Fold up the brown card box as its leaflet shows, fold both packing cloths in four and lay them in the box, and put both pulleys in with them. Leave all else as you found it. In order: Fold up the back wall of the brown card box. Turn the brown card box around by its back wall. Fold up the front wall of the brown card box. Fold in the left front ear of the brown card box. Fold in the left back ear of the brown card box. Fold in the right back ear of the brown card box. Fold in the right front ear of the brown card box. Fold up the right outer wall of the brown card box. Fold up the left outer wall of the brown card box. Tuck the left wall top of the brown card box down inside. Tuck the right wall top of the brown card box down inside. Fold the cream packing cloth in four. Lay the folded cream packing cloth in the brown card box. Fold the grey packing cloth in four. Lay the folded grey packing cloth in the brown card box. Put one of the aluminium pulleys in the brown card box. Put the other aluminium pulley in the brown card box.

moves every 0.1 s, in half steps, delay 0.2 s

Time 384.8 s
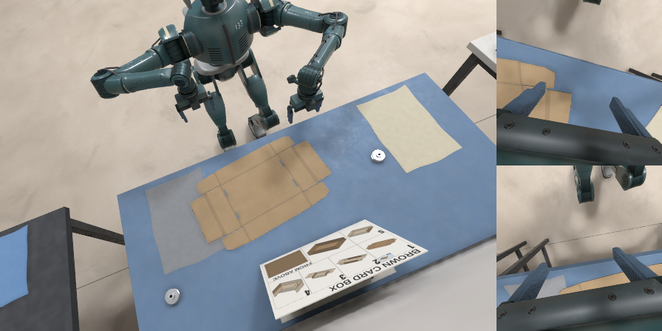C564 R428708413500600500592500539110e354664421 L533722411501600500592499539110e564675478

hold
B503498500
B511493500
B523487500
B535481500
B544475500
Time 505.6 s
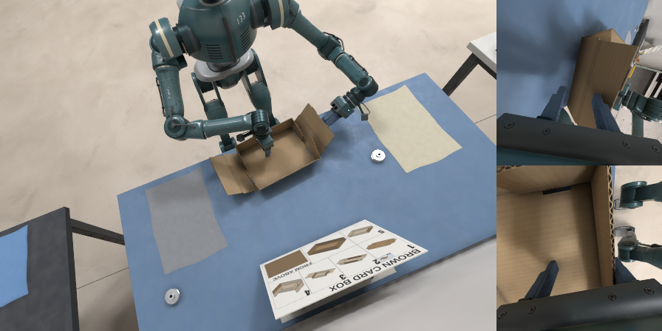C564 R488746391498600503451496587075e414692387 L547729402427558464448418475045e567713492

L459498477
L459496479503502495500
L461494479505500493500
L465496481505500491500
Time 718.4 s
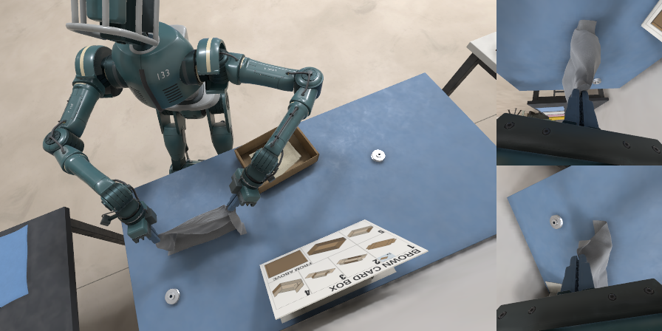C564 R403704291514592464465538586002e336659356 L462704315445575463531478408003e530662400

R487530526 L490532528509502495500
R488530528 L490530528509500495500
R488530530 L488528530509502493500
R488528530 L488530530509502493500
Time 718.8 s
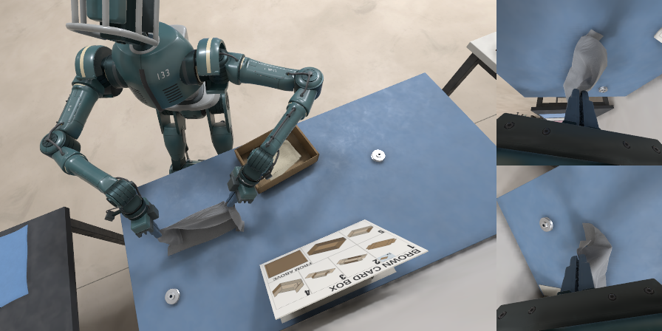C564 R401711297514593465465538586002e330662356 L460711320447579468530482406003e530663400

R488528530 L488530530509502493500
R488530530 L490530530509500495500
R488530530 L488530530507502493500e499496496
R488528528 L488528530507502493500
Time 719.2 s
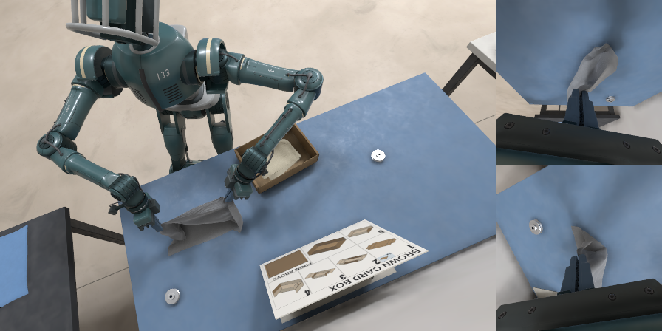C564 R399716302514593465465538586002e324665358 L457716326450583473528486405003e530663400

R488530528 L488528530509502493500
R488530530 L490530530509500493500
R488528530 L488528530509500493500
R486528530 L488528532509502493500
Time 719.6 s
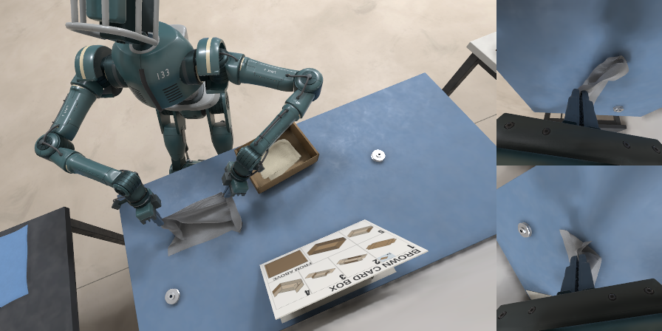C564 R396722308514593465465538586002e320668359 L455722332454586479527490404003e530663399

R486526530 L488526532509502493500
R486524532 L488526532509502493500
R486524534 L486524532511502490500
R486524534 L486524534511502490500
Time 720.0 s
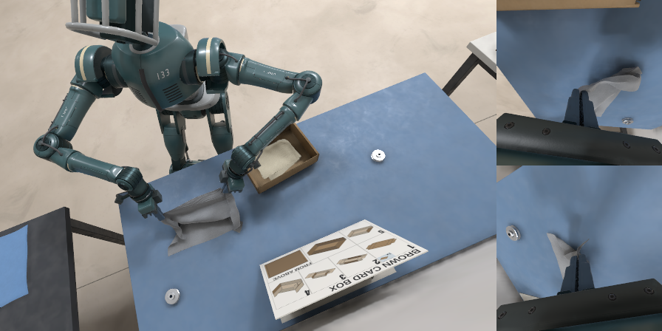C564 R393728315514593465465538586002e315671361 L452728338458590484525495403003e529664397

R486522532 L486524534509500491500
R486522532 L488524534509500491500
R484524534 L486524534511502490500
R484524532 L486524534511502490500
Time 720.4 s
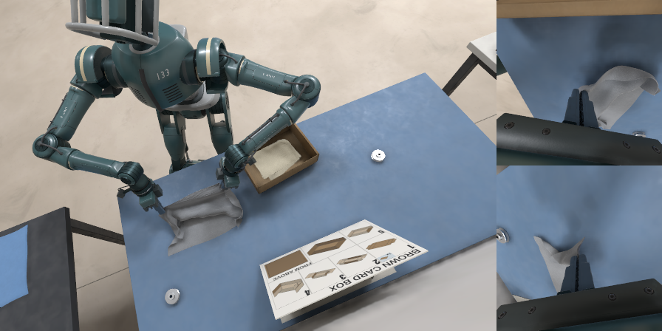C564 R390733323514593465465538586002e311673363 L449734346465593492525500403003e527666394

R486524534 L486524534509502491500e489498477
R486522534e483506508 L486522534509502493500e489500481
R484520534 L486518534507502493500
R484516534 L487516536507500493500
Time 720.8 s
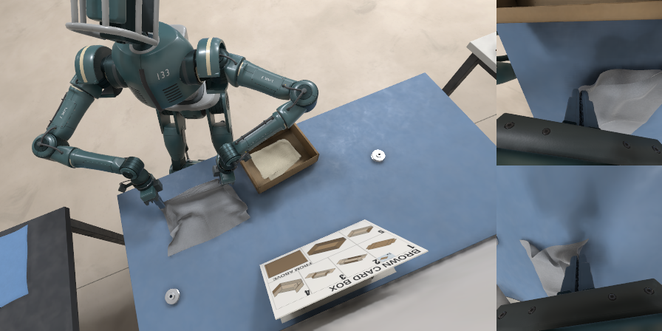C564 R388738329514593465465537586002e307676365 L446738353470595498523505403003e525666390

R486516534 L488516534507500493500
R488512528 L488514530505500493500
R489512524 L489512526503500494500
R491510521 L493510521503502495500
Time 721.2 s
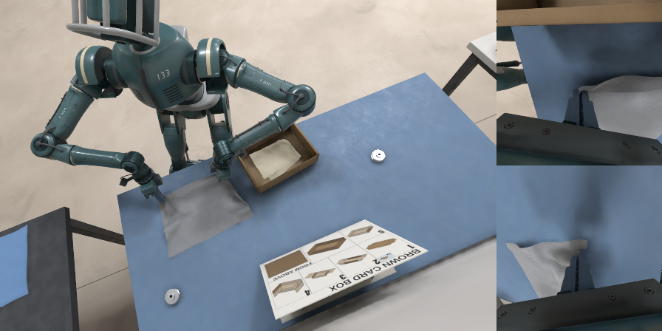C564 R385741336514593465465538586002e304678368 L444741360475597503523509403003e523668387

R494506515 L496506515504502497500
R495506511 L495504511
L497502506502500498500
hold
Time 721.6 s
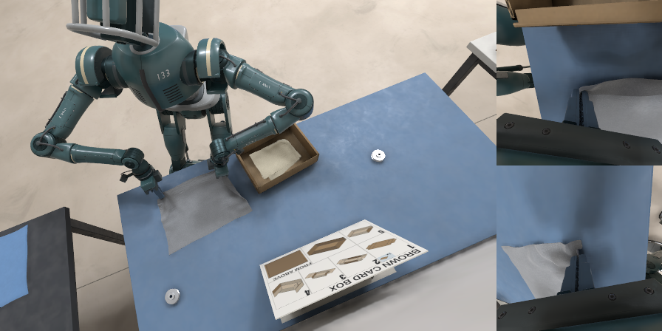C564 R383743340514593465465538586002e302679369 L442743364478597505523510403003e522669385

hold
hold
R500500500500500500532 L502500500500500500531
hold
